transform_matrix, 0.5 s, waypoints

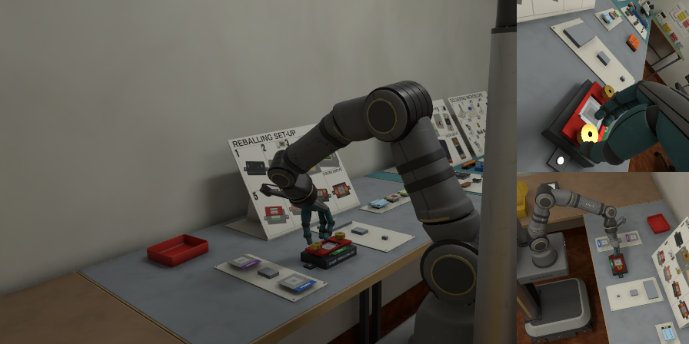R 452 -114 67, 0 0 -100, -5 -100 0, 32, tips 13 17 104, 17 61 106, 4 62 105. Base. Camera -260 732 487, 71 -67 -23, -69 -72 -5
matrix: 0.999 -0.048 -0.001 0.452 -0.048 -0.999 0.000 -0.114 -0.001 0.000 -1.000 0.067; gripper: 0.032; thumb: 0.013 0.017 0.104; index: 0.017 0.061 0.106; middle: 0.004 0.062 0.105
base: 0.000 0.000 0.000

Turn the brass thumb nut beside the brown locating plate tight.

matrix: 0.513 0.858 0.001 0.450 0.858 -0.513 -0.003 -0.112 -0.002 0.003 -1.000 0.067
